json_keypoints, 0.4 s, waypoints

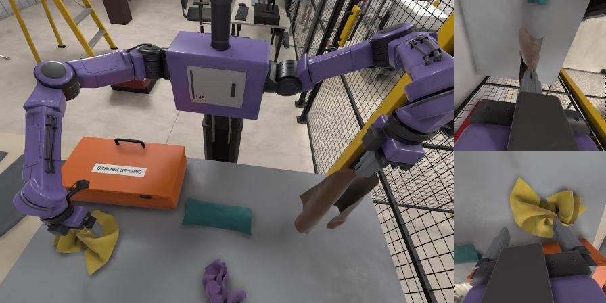R 603 -337 979, 7 1 -100, 6 -100 -1, 92. L 454 392 1279, -1 0 -100, -100 1 1, 2. Base. Camera 754 105 1657, -62 -5 -78, -13 99 4
{"right": {"points": [595.2, -338.8, 1098.9, 600.0, -281.1, 979.7, 606.5, -393.1, 978.6]}, "left": {"points": [454.9, 391.8, 1399.1, 442.5, 392.0, 1279.2, 465.0, 391.7, 1279.0]}, "base": [0.0, 0.0, 0.000]}

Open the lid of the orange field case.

{"right": {"points": [600.3, -390.0, 1030.0, 600.8, -333.6, 910.1, 600.7, -445.8, 909.9]}, "left": {"points": [455.1, 392.0, 1399.0, 443.9, 392.2, 1279.1, 463.9, 391.9, 1278.9]}}
